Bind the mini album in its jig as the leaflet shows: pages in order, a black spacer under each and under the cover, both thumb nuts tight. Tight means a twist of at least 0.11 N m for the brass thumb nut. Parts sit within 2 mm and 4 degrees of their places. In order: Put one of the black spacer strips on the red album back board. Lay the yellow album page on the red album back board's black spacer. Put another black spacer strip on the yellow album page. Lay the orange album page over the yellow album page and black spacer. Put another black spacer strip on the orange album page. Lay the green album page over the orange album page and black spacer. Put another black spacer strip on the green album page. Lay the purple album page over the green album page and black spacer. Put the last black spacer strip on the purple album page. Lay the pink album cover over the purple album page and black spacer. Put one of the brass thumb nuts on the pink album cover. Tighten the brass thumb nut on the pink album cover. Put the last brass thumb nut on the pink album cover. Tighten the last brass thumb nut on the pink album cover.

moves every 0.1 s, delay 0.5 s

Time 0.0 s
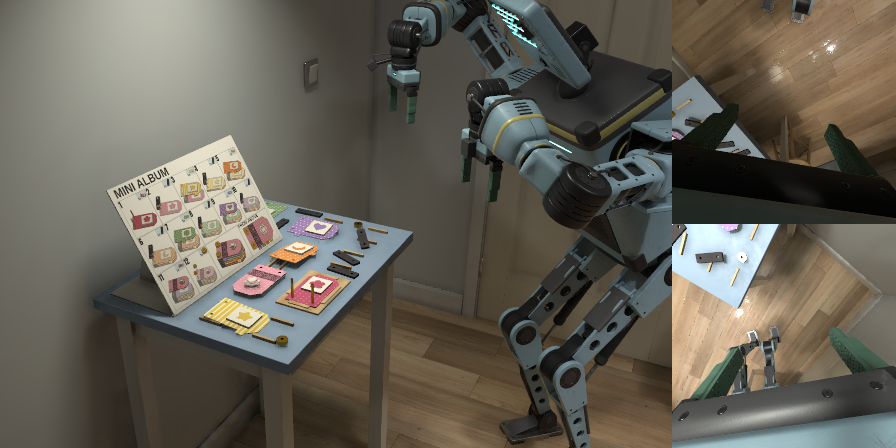C526 R542633695500600500469500595110e592572753 L579647600500600500532501405110e611624537

hold
B501501497
B505504489
B511508477
B517512465
B522515455
B526518446
B530520438
B534522430
B536523425
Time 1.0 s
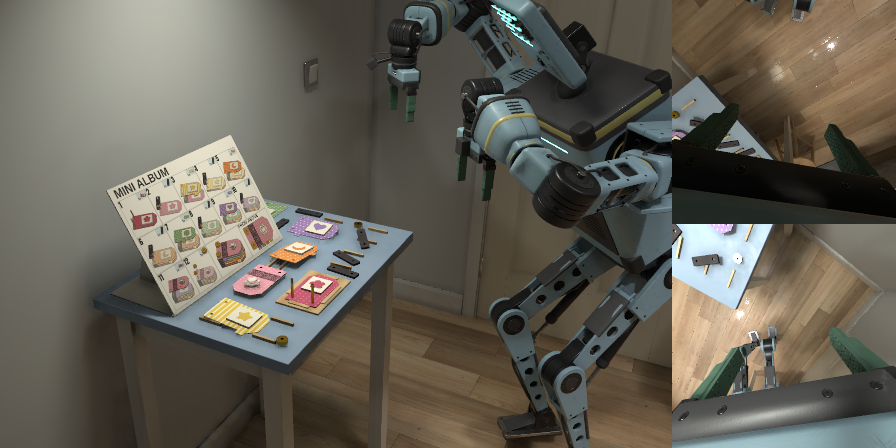C526 R542633698500600500473500596110e594572754 L575647602499600500527501404110e606624537

B538524422
B538525422
B538525421
B537524423
B536523427
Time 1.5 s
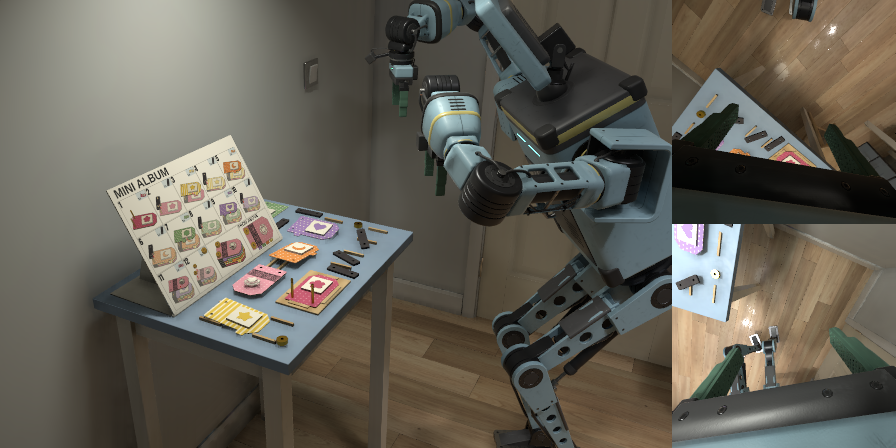C526 R542633712499600500495500600110e604572755 L553647610500600501505501400110e571624540

B533521432
B530519439
B525517448
B520515457
B515511467
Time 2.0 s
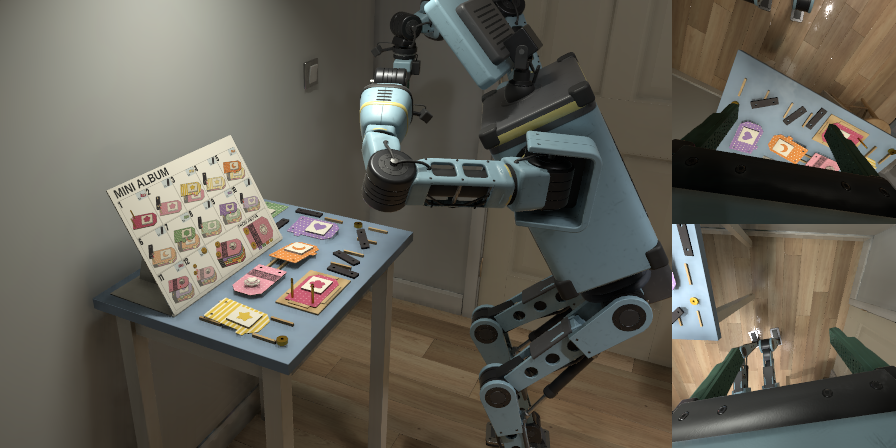C526 R547633728499600500524500597110e619572752 L528647628500600501476501403110e525624556

B510507478
B505503490
hold
hold
hold
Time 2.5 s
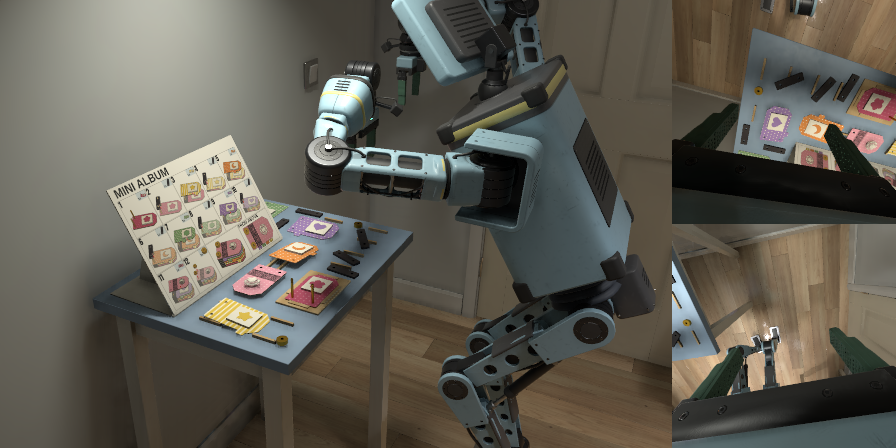C526 R553633739500600500543500590110e629572747 L514647645500600501457501410110e495624576

hold
hold
L498507494500504500497e499500489
L497515487500510500494e499497478
L496521482500520500500e500493471
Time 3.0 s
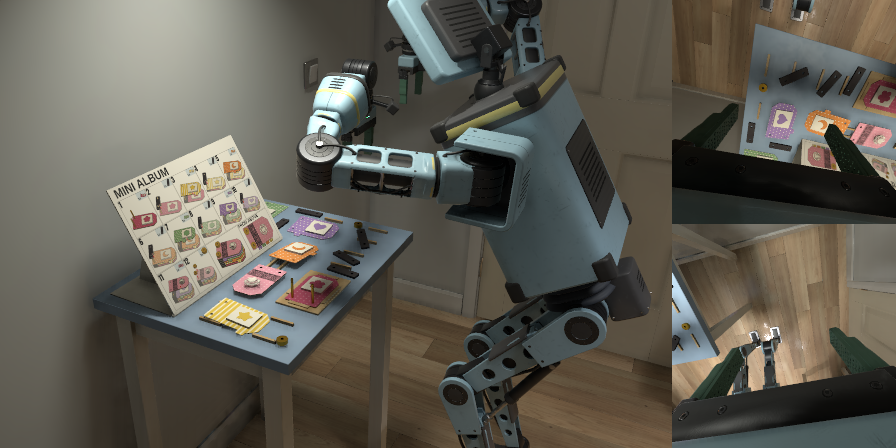C526 R554633741500600500545500589110e630572747 L513647648500600501455501411110e490624581

L495523481500530500496e502489470
L495524480500534499500e503490470
L495523480500535499497e503499473
L495524480499535500500
L495522481500535500496
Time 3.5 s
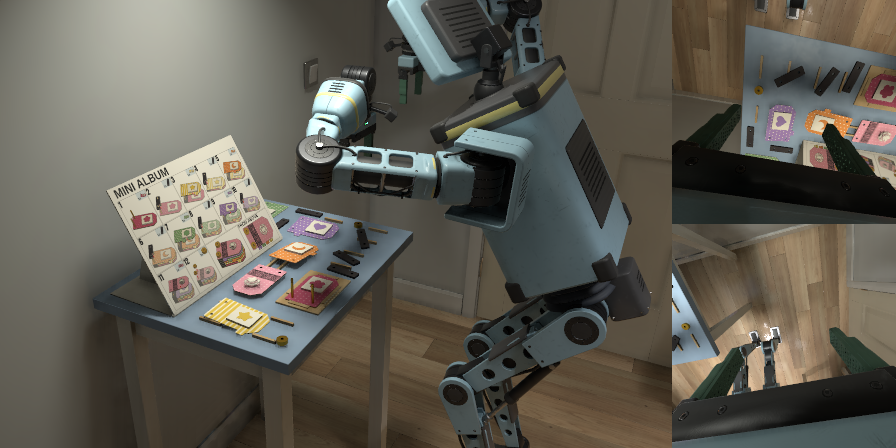C526 R554633741500600500545500589110e630572747 L512651644500600501446500416104e490623576

L495524481500536500500
L495524481500535500500
L495525482500535500500
L496525483500535500500
L496525484500535500500
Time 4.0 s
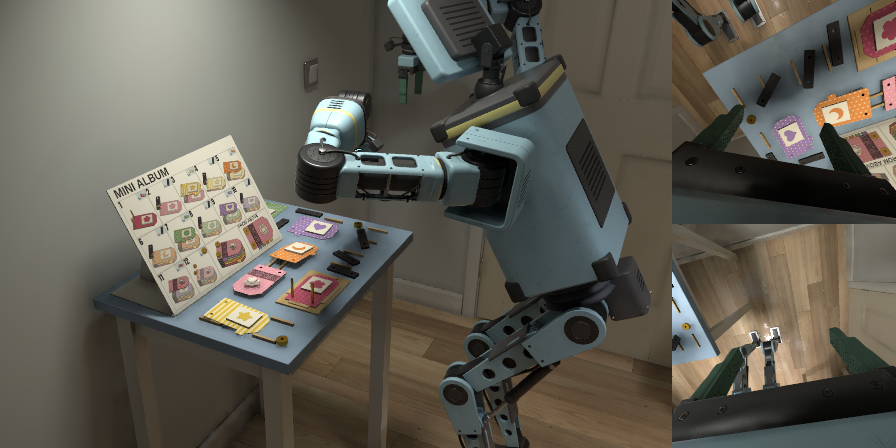C526 R554633741500600500546500589110e630571747 L509664634500600500407500464093e491622561

L496526485500535500503e506510482
L496528485500535500500e507509482
L497528487500533500496
L498525491500524500500
L499522495500514500500
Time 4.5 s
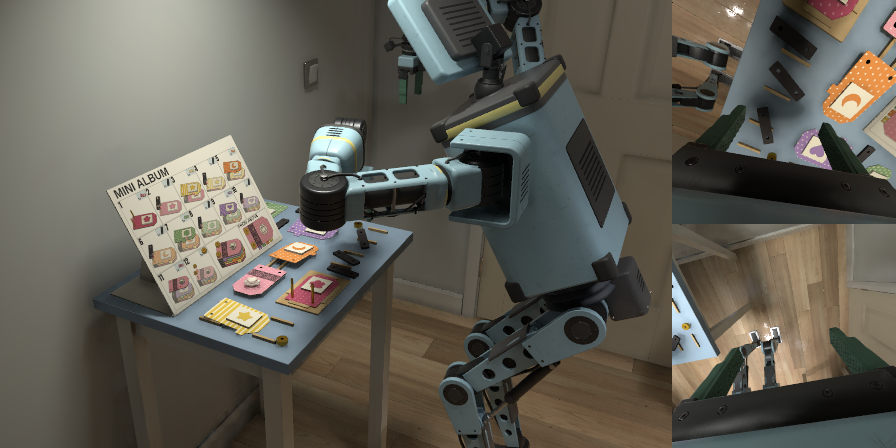C526 R554633741500600500546500589110e630571747 L506677624500600500404500528093e493632550

L500512499500506501500
L500504500
L500500500500500500500
hold
hold
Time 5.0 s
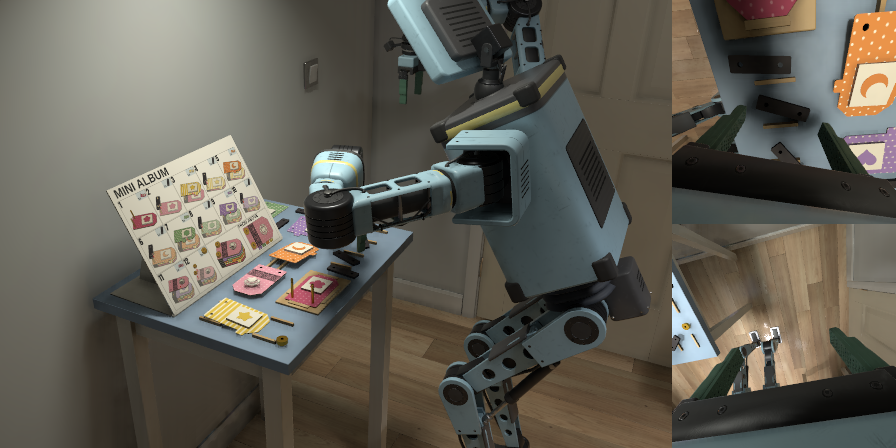C526 R554633741500600500546500589110e630572747 L505692618500600500432500574092e496638542

hold
L501508500
L502516500500500499500
L501517500
L500513500
L500507500
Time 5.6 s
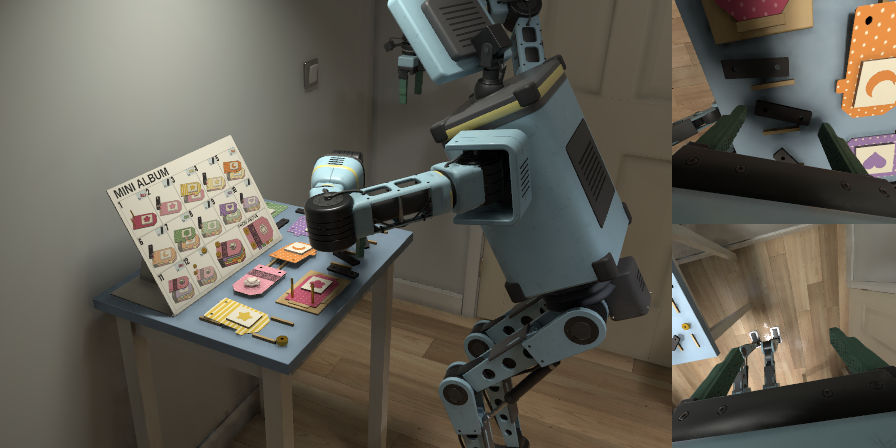C526 R554633741500600500546500589110e630572747 L505694618499600500435500576092e497639541

hold
hold
L500500500500500500477
hold
hold
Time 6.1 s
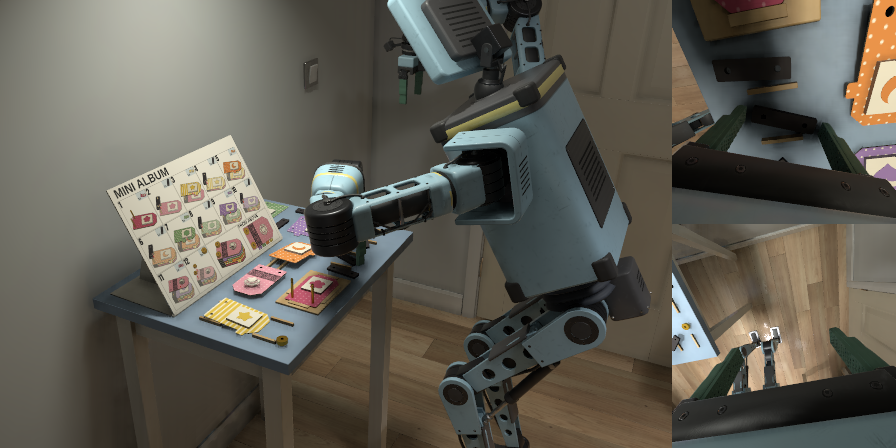C526 R554633741500600500546500589110e630572747 L505700618500600500435500576092e497642541

hold
hold
hold
L500492501
L499482500
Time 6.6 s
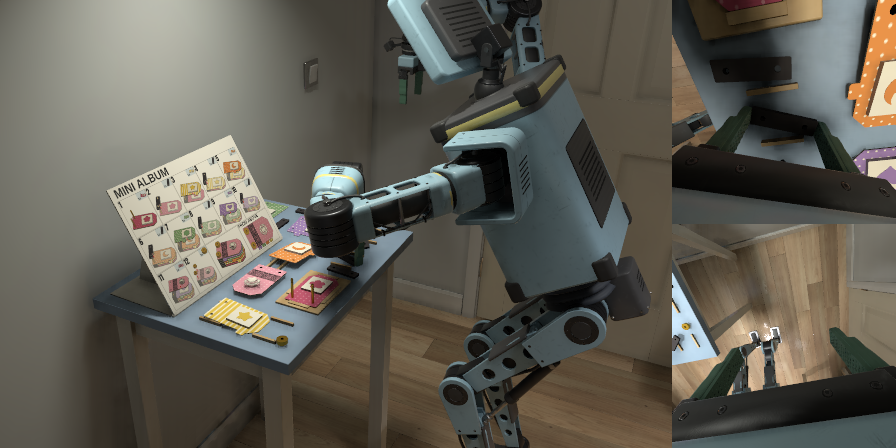C526 R554633741500600500546500589110e630572747 L505700618500600500435500576079e497642541

L497470496500498500500
L494462488499494500500
L487463473499491500500e511480472
L480471458500489500500e521481460
L475483449500489500500e529488453
L473492445500488499500e534494454
L473498445499488500500
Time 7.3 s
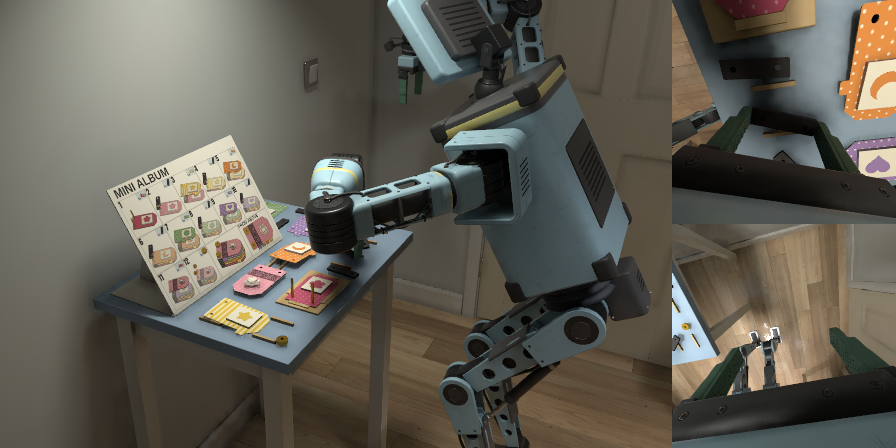C526 R554633741500600500546500589110e630572747 L504693617500600500434500575079e497639540

L474501445499489500500
L476502450499490500500
L478503456500491500500
L484504468500494501500
L490505480
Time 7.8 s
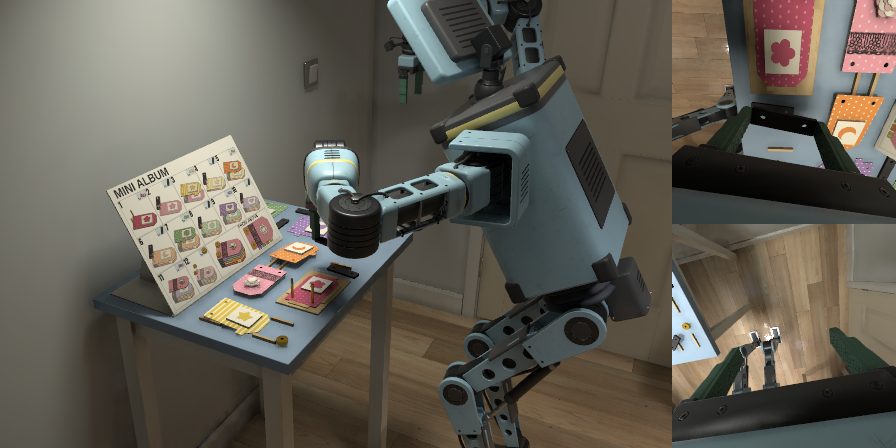C526 R554633741499600500545500589110e630572746 L494680595501600500421500561079e509632520

L495503490
L498501497499500500500
L500500500
hold
hold
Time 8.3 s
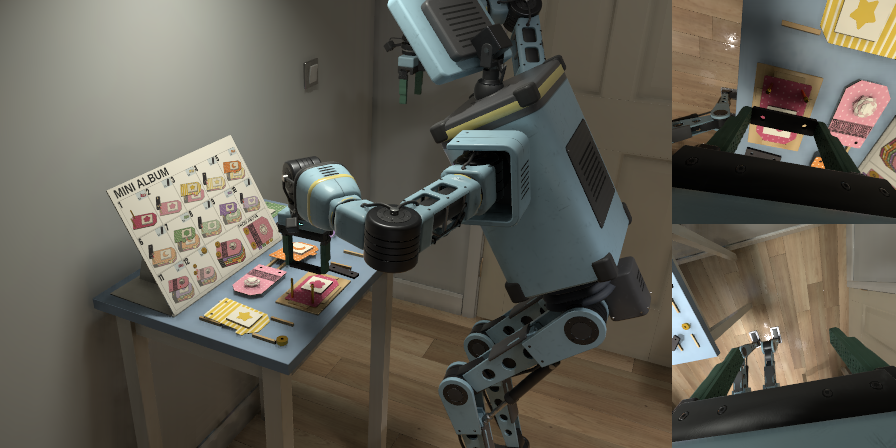C526 R554633741500600500546500589110e630572747 L482681571501600500412501547079e524631506

hold
L499502498
L498504496501500500500
L498506495
L499506496501500500500
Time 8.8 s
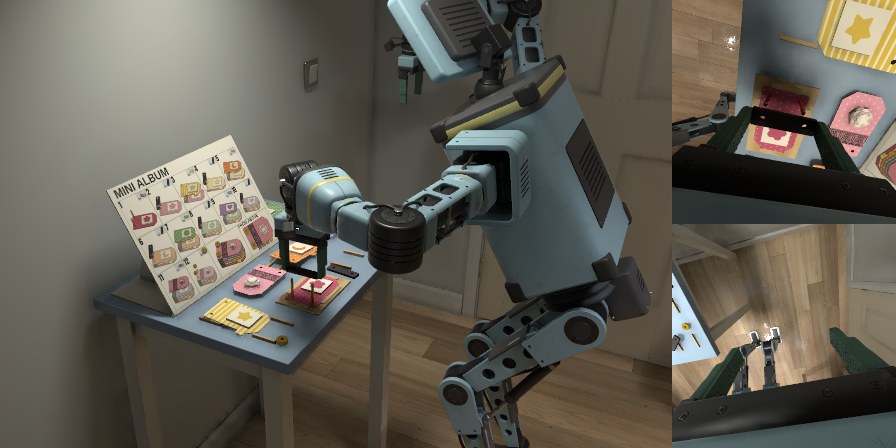C526 R554633741500600500546500589110e630572747 L481682568500600499411501546079e525630506

L499506498
L499505499
L500506500
L500508500
L500508500
L500507500
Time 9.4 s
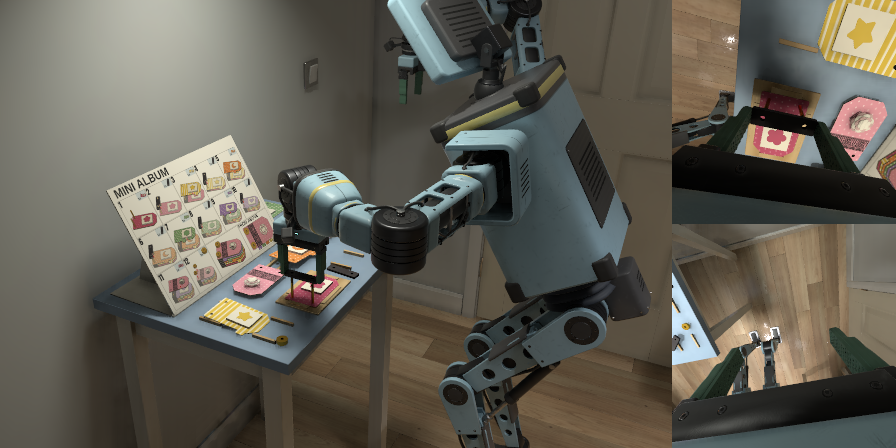C526 R554633741500600500546500589110e630572747 L480684566500600500411500546079e526631505

hold
hold
hold
hold
L500505500
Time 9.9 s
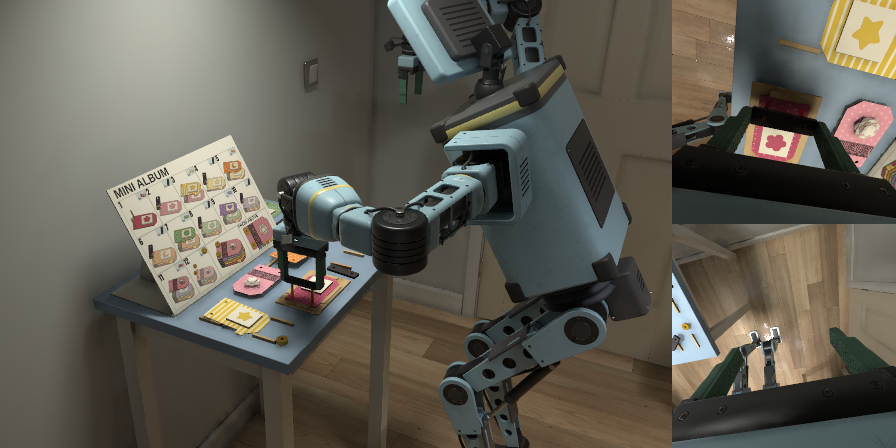C526 R554633741500600500546500589110e630572747 L480688566500600501411500546079e527631505

L500510500
L500514500
L500514500
L500513500
L500511500
L500508500
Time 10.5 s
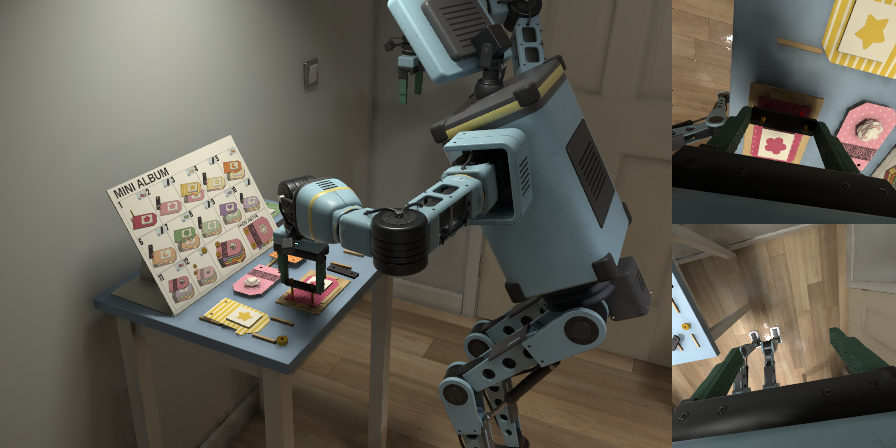C526 R554633741500600500546500589110e630572747 L480690566500600500411500546079e527631505

L500506500500500500514
L500503500500500500511
hold
hold
hold
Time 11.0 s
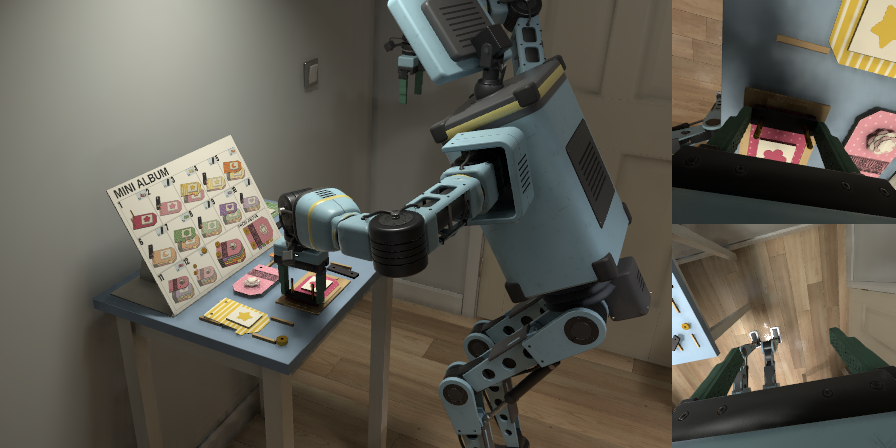C526 R554633741500600500546500589110e630572747 L480697566500600501411500546079e526632505

hold
L500491500
L500482499500500500497
L497470498500500501507
L490464495501500501490
L474471487501500502500
L458484478502500503487
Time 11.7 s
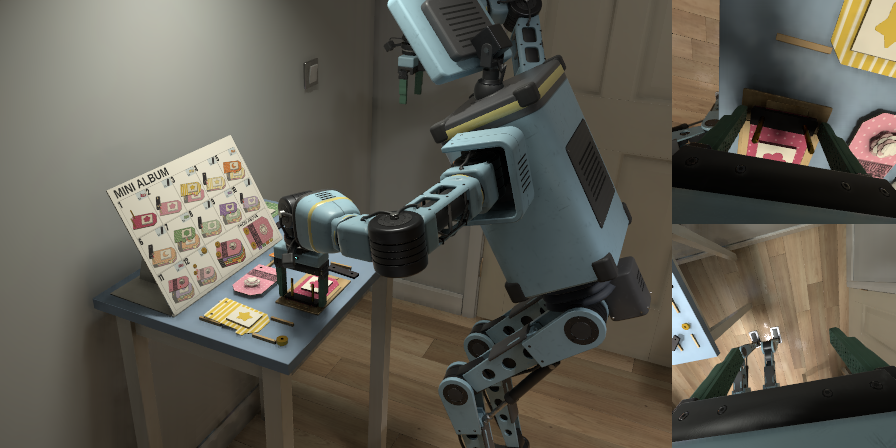C526 R554633741500600500546500589110e630572747 L480698566501600500411500546090e526632505

L449494472502500503500
L449501472502500504500
L457511476502500504500
L466519481501500504500
L480522488500500503500
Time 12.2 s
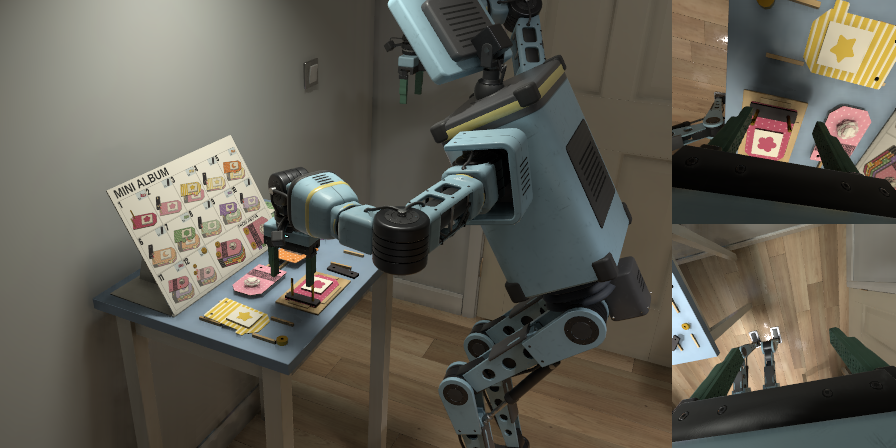C526 R554633741500600500546500589110e630572747 L473683562498600502411497546071e527631505

L491519495500500502500
L498511499
hold
hold
hold
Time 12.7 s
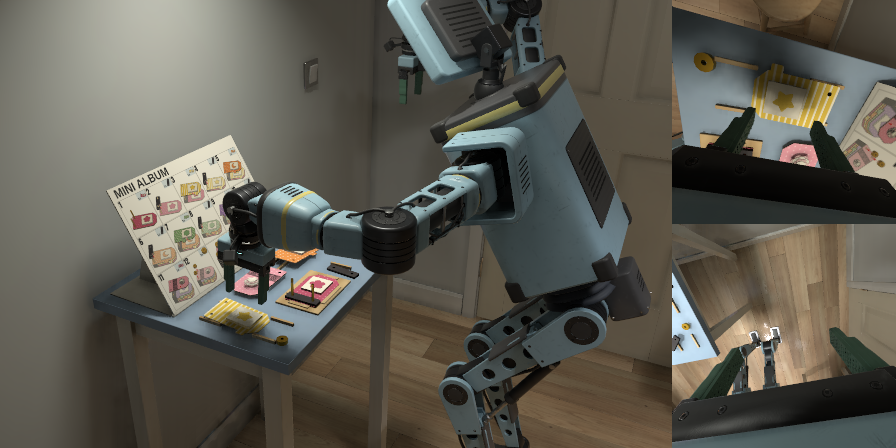C526 R554633741500600500546500589110e630572747 L450687550492600506412490546070e522632508

L502506499
L504511499
L503513499499500499500
L501513499
L499512500
L499509501
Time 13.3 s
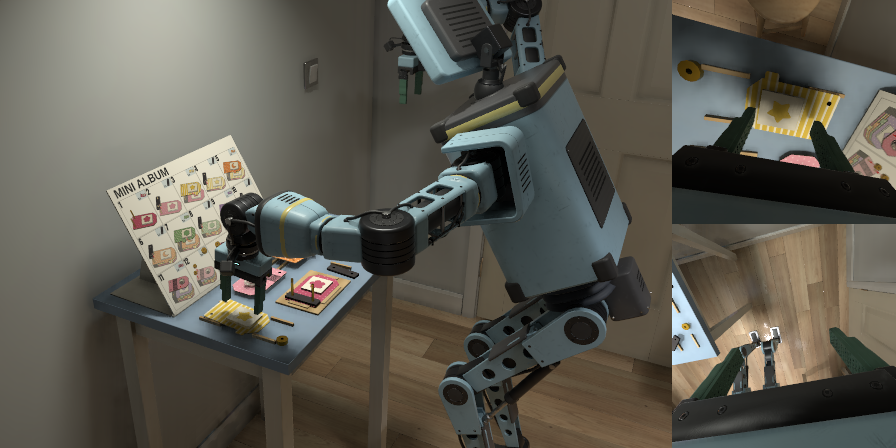C526 R554633741500600500546500589110e630572747 L449691549491599506412489546070e521633508

L500505501
hold
hold
L500499500500500500477
hold
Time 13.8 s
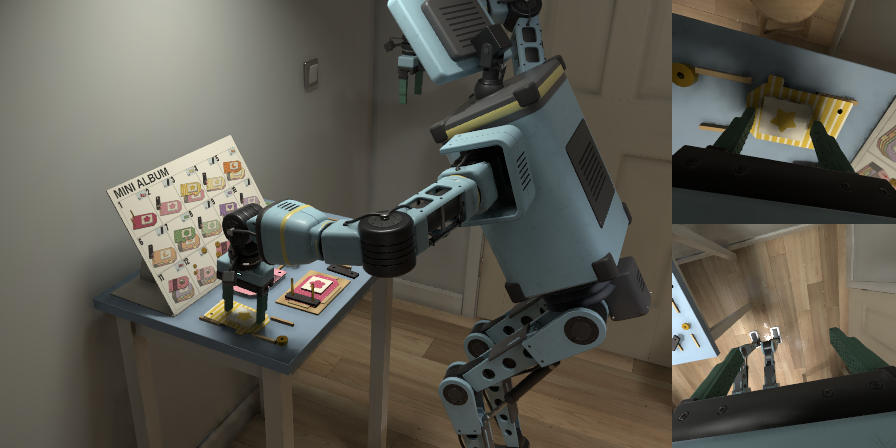C526 R554633741500600500546500589110e630572747 L450697549492600505412490546070e521634508

hold
hold
hold
hold
L500493500
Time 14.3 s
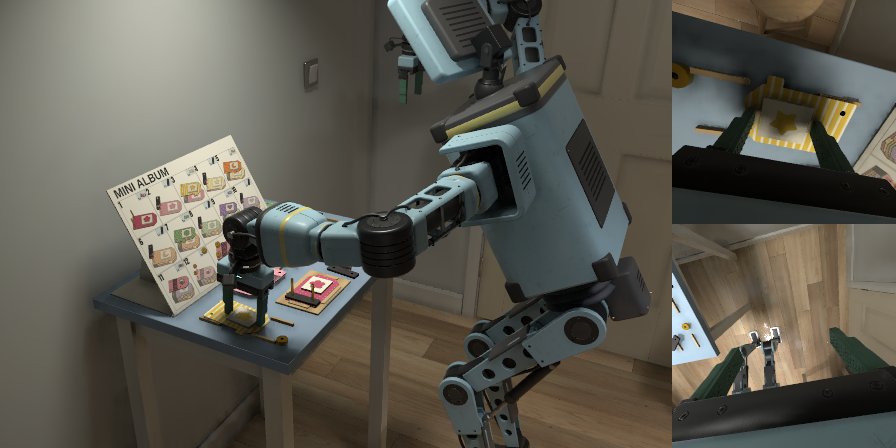C526 R554633741500600500546500589110e630572747 L450699549492600505412491546065e521634509

L501484501500499500500
L505474504500492500500
L510469509499483499500
L517472516499475498500
L523479522500470498500
L527486525500468498500
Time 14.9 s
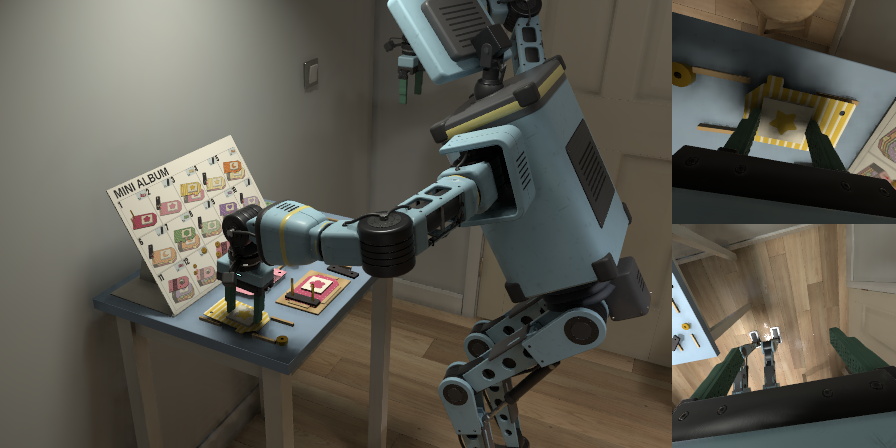C526 R554633741500600500546500589110e630572747 L450697549492600505412490546057e521634509

L528492526500468498500
L529496528500468497500
L530499528501468497500
L530500528501468498500
L530500528501468498500
